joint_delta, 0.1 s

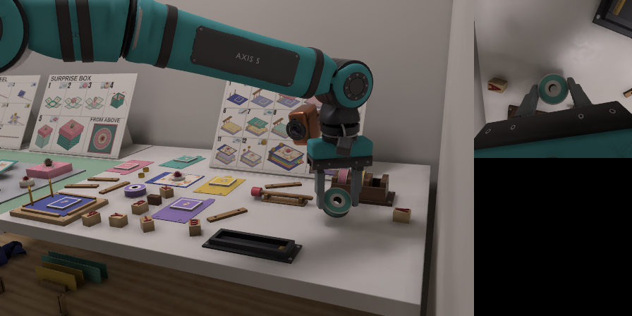R joints 12 20 87 2 73 -75, 831 -159 46, 2 4 -100, -88 47 0, 55. Base. Camera 280 -690 345, 51 82 -27, 84 -54 -5

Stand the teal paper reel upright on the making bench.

R553488536699459376495 B500500500
